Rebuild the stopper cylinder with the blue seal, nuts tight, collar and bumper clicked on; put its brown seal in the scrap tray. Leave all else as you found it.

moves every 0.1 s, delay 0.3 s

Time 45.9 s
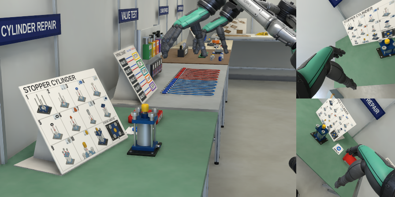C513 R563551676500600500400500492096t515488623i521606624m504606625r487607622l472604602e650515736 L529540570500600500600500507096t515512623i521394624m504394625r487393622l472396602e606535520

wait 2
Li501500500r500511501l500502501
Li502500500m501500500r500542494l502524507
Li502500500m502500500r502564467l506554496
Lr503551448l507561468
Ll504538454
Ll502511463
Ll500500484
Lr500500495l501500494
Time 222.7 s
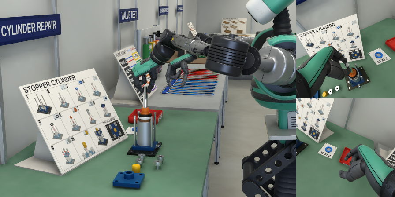C513 R531590700493593463402500519023t515520624i515573625m506544575r490540566l478539560e634548753 L499576623506595531598500480003t515467624i516441626m506455564r490459557l478459552e551536523

R497534467 L523489531
R495530471498500501500 L530497540e486484528
R495523478 L531499542t503489496e486482533
R497514486 L530503541
R499506493 L529510538
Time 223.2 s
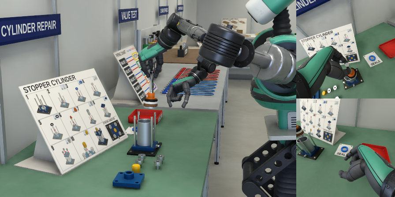C513 R531606684488579440402500519023t515520624i515573625m506544575r490540566l478539560e633554753 L505566631506595531598500480004t515467624i516441626m506455563r490457556l478458551e549530529

R500501498500500500500 L525521532
L520534525e488504528
R500500499 L516542521e488509525
L514544519e489511528
L512540516500500500500
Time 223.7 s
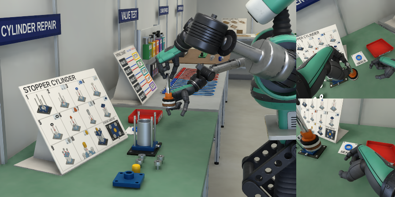C513 R530612677488579440402500520023t515520624i515573625m506544575r490540566l478539560e628565752 L521573653506595530598500480004t516466624i516441626m506455563r490457556l478458551e541524546

L509535511
R500500500 L505530505
R500500499 L502527501
L500520499e497507504
hold
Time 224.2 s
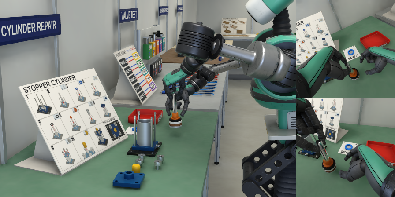C513 R530612677488579440402500520023t515520624i515573625m506544575r490540566l478539560e628565752 L527595662506595530598500480004t516466624i516441626m506455563r490457556l478458551e535530559

hold
L501498500
hold
L500500500
L500502500
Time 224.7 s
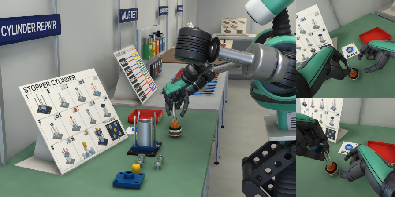C513 R530613676488579440402500520023t515520624i515573625m506544575r490540566l478539560e628566752 L527602662506595530598500480004t516466624i516441626m506455563r490457556l478458551e534534561

L500503500
L500504500
L500504499
L500499500
L500498499
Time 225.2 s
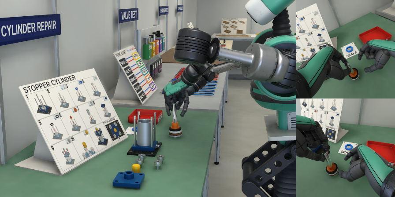C513 R530613676488579440402500520023t515520624i515573625m506544575r490540566l478539560e628566752 L527603662506595530598500480004t516466624i516441626m506455563r490457556l478458551e533534561

hold
hold
hold
hold
R500501498t500501500i500499500
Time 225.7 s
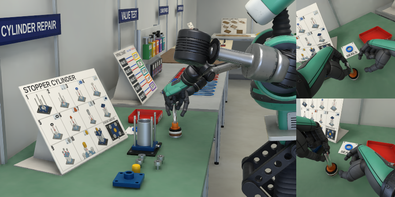C513 R530613676488579440402500520023t515520624i515573625m506544575r490540566l478539560e628566752 L527603662506595530598500480004t516467624i516441626m506455563r490457556l478458551e533535561

R500506489t500502500 Lt502480493i503520491m500500501r499500501
R501512479 L500500500t504468486i506531483l501500501
R501513475 Lt505464482i508535480
R500512477 Ll501500500
R498509480 Lt505464482m500500499r500500499l500500499
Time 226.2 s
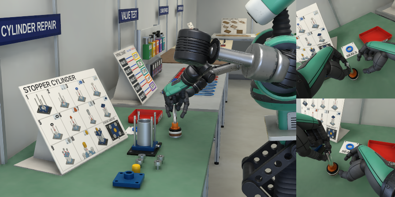C513 R530614673487579440402500520022t515521624i515572625m506544575r490540566l478539560e627568752 L527603662506595530598500480003t516466624i516442625m507455563r490457556l478458551e533535561

R497507483
R498504490
hold
hold
hold
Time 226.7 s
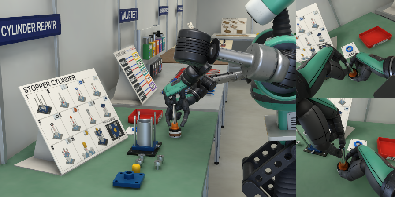C513 R529620663487579439402500520021t515522624i515572625m506544575r490540566l478539560e622581747 L527603662506595530598500480002t516466624i516442625m507455563r490457556l478458551e533535561

hold
Rt500505500i500494500 Lt506458476i509539474
Rt500511500i500489500 Lt506457475i509540473
Rt499511500i500488500
Rt500506500i500497500 Li510541472
Rt501509496i502486495m500500498r500500499l501500499 L500500500
Rt503527488i505469486m500500497r500500497l501500497
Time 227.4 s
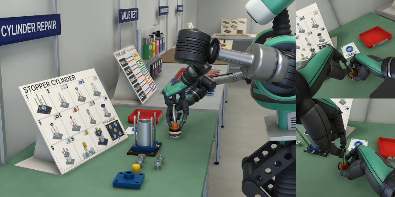C513 R529620663487579440402499520012t515529625i515567626m506544575r490540566l478539560e621582747 L527603662506595530598500480002t516465624i516442625m507455563r490458556l478458551e533535561

Rt506540477i509456474
Rt506540478m500500497r500500497l501500497
Rt505541477i506456473m500500497r500500497l501500497
Rt506541477m500500497
Rt505534483i507460479m500500497r500500497l500500498
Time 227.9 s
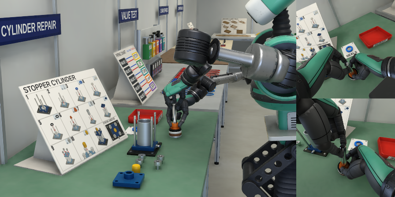C513 R529620663487579440402500520007t515532623i517565625m506544572r490540564l479539557e621582747 L527603662506595530598500480001t516465623i516442625m507455563r490458556l478458551e533535561

Rt505526489i506466485m500500497r500500497l500500498
Rt504519493i504473490m500500497l500500498
Rm500500497r500501497l500501498
R501498500t504525490i505470488m500500497l500501498 L500501500
R501496499t502521492i501474490m500500497 L501503500
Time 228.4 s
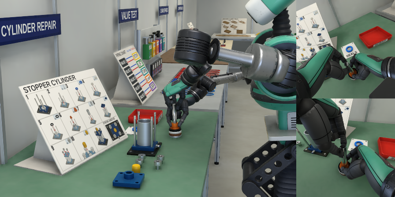C513 R529620662487579440402499520007t515533623i515566625m506544567r490540559l479539554e621582747 L527603662506595530598500480001t516464623i516441625m507455563r490458556l478458551e533535561

R500494499500500500500t503525490i503470487m500501498r500501499l500501499 L500505499
R500492500t505530487i507466484 L500507499
R500491500t506534484i508462481r500502499l500501499 L500508499
R500494501t504527489i506468487m500501499l500501499 L500510500
R500495501t504525490i506470488 L499511500
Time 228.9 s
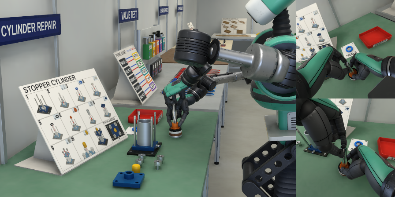C513 R529619662488579440402500520008t515532623i515565625m506544563r490541557l478541551e621582747 L527603662506595531598500480001t516464623i516441625m507455563r490458556l478458551e533535561

R500495500t504529487i507466484r499501499
R499496500t505533484i508462481m500500501 L498511499
Rt505537481i509459477 L498511499
R500499500t506540477i510455473 L498508499
R500499500 L498503499
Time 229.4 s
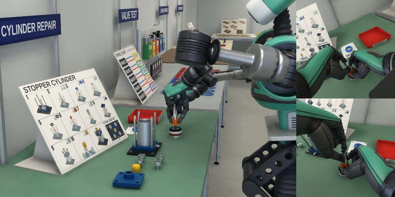C513 R529615662487579440402499520008t516532623i515565625m506545562r490543556l478542550e621581747 L528604662506595531598501479001t517464623i516441625m507455563r490458556l478458551e533536561

R499499501t506540478 L498500500
R499498501t506539479
L500501500
Rt505535482i509458477
Rt503529487i507463483m500500499
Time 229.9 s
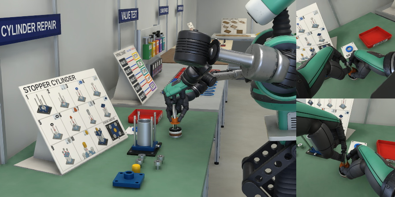C513 R529615662487579440402500520007t516534623i515566625m506545563r490543555l478542550e620581747 L527603662506595531598500480001t517464623i516441625m507455563r490458556l478458551e533536561

R500500500t502525490i506467486 L500499500
hold
Rt503527489
hold
hold
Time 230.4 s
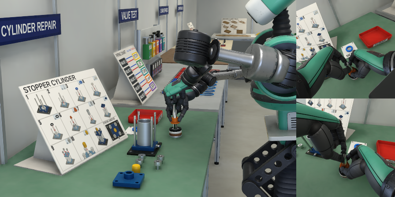C513 R529614663487579440402500520008t516532624i515565625m506545562r490543555l478542550e620581747 L527603662506595530598500480001t517464623i516441625m507455563r490458556l478458551e533535561

L500499500
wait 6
Rt502526489i505470487m500500501 L500500500t504466483i508536480
Rt502524491i505472489 L500501500t501486495i503515495
Rt502521493i504475491 Lt500501500i500499500
Rt501512496i502483495m500500499r500501499 L499502499
Rt500506498i501490497 Lt500501500i499498500
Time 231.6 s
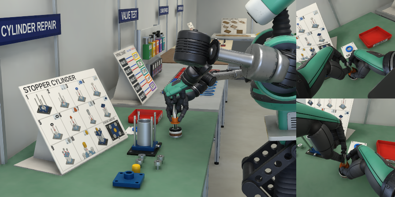C513 R529614663487579440402500520008t516532624i516565625m506545562r490543555l478542550e620581747 L527603662506595530598500480002t516465623i516441625m507455563r490458556l478458551e533535561

Rt500505498i499491497 Lt500500499i499497500
Rt501506499m500500501r500500501 Lt499504499i499495500m500500501r500500501l500500501
Rt501505499i501492498 Lt499511500i500489500m500501505r500500503l501502503
Ri501493499l501500501 Lt498518500i500484500m500501504r500501503l501502505
Ri501494499m500499502r500499501l501499502 Lt498524500i500481501m500501507r500502507l500501503
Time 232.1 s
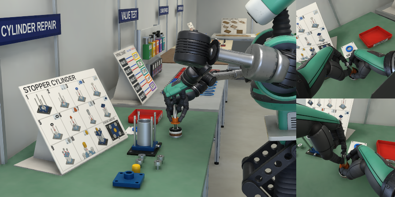C513 R529614663487579440402500520010t515530624i515565625m507545561r490544555l478542550e620581747 L527604662506595530598500480008t517469624i515438625m507455563r490458556l478458551e533536561

Rr500499501 Lt499515500m500500506l500500502
Rr500499501 Lt500506500i500493500m500500506r500500504l500500502
Rm500500502r500500501l500500501 Lt500499500r500500502
R500499500 Lm500500502r500500502
L500499499l501500502
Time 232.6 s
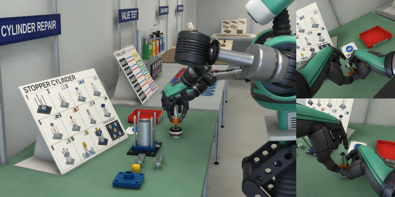C513 R529614663487579440402500520011t516529624i515564625m507544564r490543557l478541552e620581747 L527604662506595530598500480041t515493624i515417626m507456570r490460563l478460555e533536561

L498498491
R500498500 L496498480
R499486500 L496501472503500499500
R499473499 L497506469506500498500l500501501e510507460
R499467500 L499510475510500498500
R499465500r500499501l501500501 L501511485513500498500
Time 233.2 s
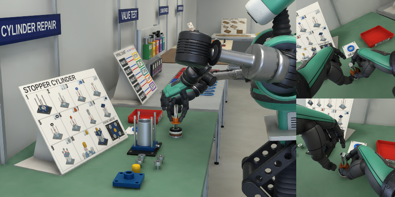C513 R529614663487579440402500520011t516529624i515564626m507544565r490543558l478541552e620580747 L526603659506595530598500480041t515492624i515415625m507456574r490460566l479460559e534536556

R499465501i500495499 L502509493509500498500
R499468503
R499488515 L500501500
R498511530t500505499
R498527539 L501500500
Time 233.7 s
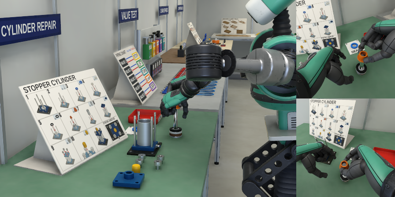C513 R529599663487579440402499520010t516529624i515564626m507544565r490542558l478541553e617576749 L526607648509589545598500480041t515492624i515415625m507456574r490460566l478461559e539543539

R498534542t500506499i501493498
R498536542t500507498i501492498r500501499l500500499 L500500499
R498536541t500509498i501491498m500500499r500501498
R499534533t501511497i502490497m500501498l500500498
R500532523t501511497i502489497r500501498 L501500500
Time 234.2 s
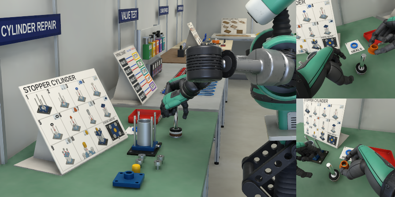C513 R528603678488579440402500520011t516529624i515565626m507544565r490542559l479541553e627565752 L526608648509589546598500480041t515492624i515415625m507456574r490460566l478461559e539543538

R500530511t501512496i502488496l500501499
R500528503m500500499
R500517500t501512497 L500500499
R500506500t501508498i501492498
Rt501505499i501496499
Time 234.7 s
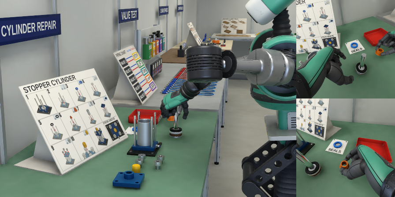C513 R527621692488579439402500520010t515530624i516564625m507545563r490543556l478541551e631562753 L526608647509589546598500480041t515492624i515415625m507456574r490460566l478461559e539543538

Ri500496499m500500502r500499501l501499501 L500500500
hold
Ri500494499m500499502r500499502l501499502
hold
R500499500
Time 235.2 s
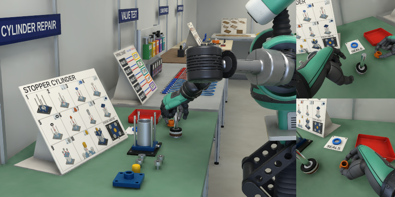C513 R527626693488579440402500520011t516529624i515565625m507545563r490543556l478542551e630565752 L526608647509589546598500480041t515492624i515415625m507456574r490460566l478461559e539544538

hold
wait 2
R500501500
R500504500
R500505500
R500505500
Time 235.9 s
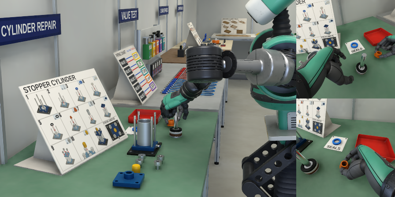C513 R526626693488579440402500520010t516529624i515565626m507544565r490542559l479541553e630565752 L526608647509589546598500480041t515492624i515415625m507456574r490460566l478461559e539544538

R500505500
R500505499
R501505500
R500499500t500506499m500500501
hold
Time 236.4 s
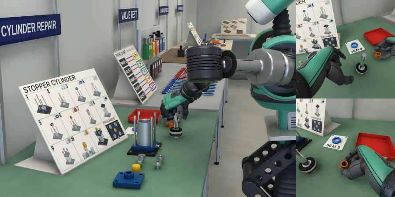C513 R526628693488579440402500520010t516529624i515565626m507544565r490542559l479541553e630566752 L526608647509589546598500480041t515492624i515415625m507456574r490460566l478461559e539544538

R500499500
hold
hold
hold
Rt500505499 L502510510
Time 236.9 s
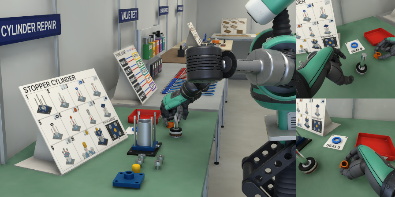C513 R526628692488579440402500520010t515529624i515565626m507544566r490542559l479541553e630567752 L526608647509589546598500480041t515492624i515415625m507456574r490460566l478461559e539544538

L504520520
L505525525
L504524524
L504522520e492514525
L504520515e494510520
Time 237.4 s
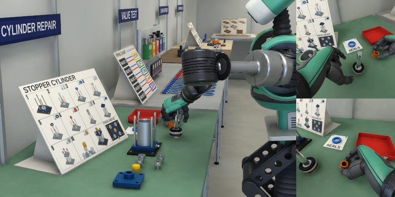C513 R526628692488579440402500520010t515529624i515565626m507544566r490542559l479541553e630566752 L527614653510589545598500480041t515492624i515415625m507456574r490460566l478461559e536546543

L503519510
L502518506
L500510503
L500503501
hold
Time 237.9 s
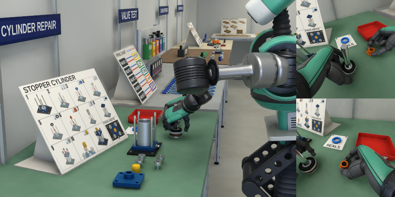C513 R526628692488579440402500520010t515529624i515565626m507544566r490542559l479541553e630567752 L529625661510589545598500480041t515492624i515415625m507456574r490460566l478461559e532554556

hold
Rt500503499i500497499 Lt500493501i500505500
Rt500499500i500499500 Lt500488501i500511500
Ri500501500 Lt500488500i500512500
Rt500498500i500502500 Lt500498500i500503500
Rt500498500i500503500 Lt501495499i501506499m500500498r500500498l501499498
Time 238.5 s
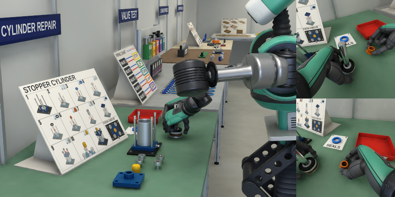C513 R526628692488579440402500520011t515529624i515565626m507544566r490542559l479541553e630566752 L529627662509589545598500480037t515489624i515418625m507456574r490460566l478461559e532556557

Rt500497500i500503500 Lt501491498i501510498m500500497r500500497
Rt500492500i500508500m500500502r500500502l500500502 Lm500500497l501499497
Rt500487500i500512500m500498504r500500503l500498503 Lt501488498i501512498m500500497r500500497
Rt500484500i500515500m500500506r499501504l501498503 L501500500m500500497r500500497l500500498
Rt500489500m499500506r500500502l500498503 Lm500500497l500500498
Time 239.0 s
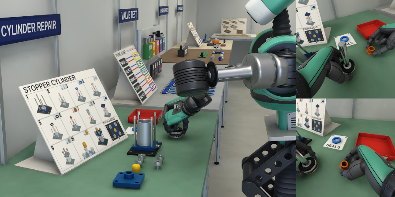C513 R526628692488579440402500520016t515525624i515569626m507544566r490542559l479541553e630566752 L529627662509589545598500480028t515483624i515424625m507456572r490460564l479460558e532556557

Rr500500502l500500502 Lm500500497r500500497l500500498
Rr500500502l500500502
Rm500500501r500500502 Lm500500497r500499497l500499498
Rr500499501l500500502
Rr500499501 Lt500488499m500500497r500499498l500499498
hold
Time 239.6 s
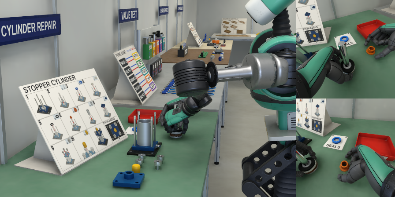C513 R526628692488579440402500520040t515509624i515585626m506543574r490542564l479539558e630566752 L529627662509589545598500480028t515483624i515424625m507456567r490460559l479460554e532556557

Rr500499501 L500495500
R501499500 L500488500m500499499r500499499l500499499
R501492500r500499501 L500482500
R500480500 L500478500e500485497
R503470495503500499500 L501472500e501482498
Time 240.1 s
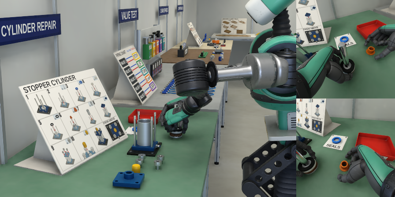C513 R526628692488579440402500520040t515509624i515585626m506543574r490541565l478539560e630566752 L529626662509589545598500480028t515483625i515424625m507456563r490459557l478459552e532556557

R508465487508500498500 L501464500e502479496
R513468477513500497500 L500457500e503475494
R514477469515500496500 L500455499e504474493
R509488469512500497500 L498458494e506477487
R502498474506500499500 L494466485e509482478
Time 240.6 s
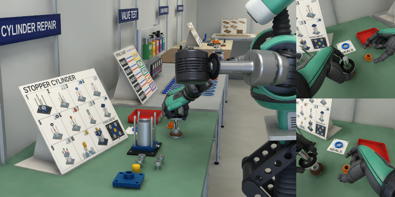C513 R529616689489584446402500520040t515509624i515585626m506543574r490540566l478539560e631561753 L529611662509589546598500480028t515483625i515424625m507455563r490458556l478458551e533548555

R498503482 L489476472e514490464
R498502491 L484489459e520499453
L483496456e523503454
R501502498 L486501462e521504462
L491500476
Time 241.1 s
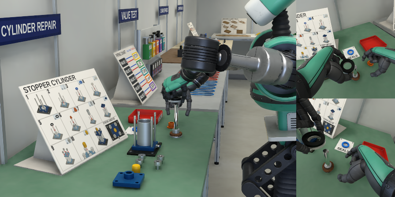C513 R532612677491591459402500520040t515509624i515585626m506543574r490540566l478539560e624572751 L526593653509589546598500480028t515483625i515424625m507455563r490458556l478458551e537538545

L495500491
L499500499
hold
hold
hold
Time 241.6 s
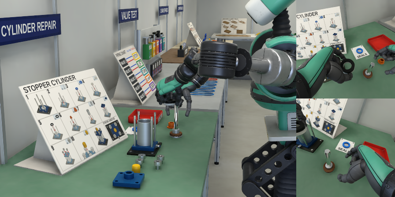C513 R532612677491591459402500520040t515509624i515585626m506543574r490540566l478539560e623573750 L521593639509588546598500480028t515483625i515424625m507455563r490458556l478458551e546539528

hold
R501500500
hold
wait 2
R499508490
R497517480
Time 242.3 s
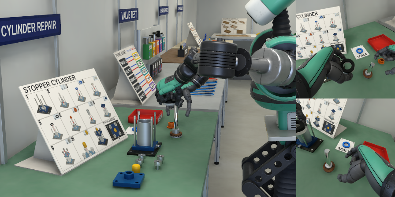C513 R532612677491591458402500520040t515509624i515585626m506543574r490540566l478539560e624573750 L521593640509589546598500480028t515483625i515424625m507455563r490458556l478458551e546539528

R497521475
R497521475
R498519480501500500500
R498518486
R499517490
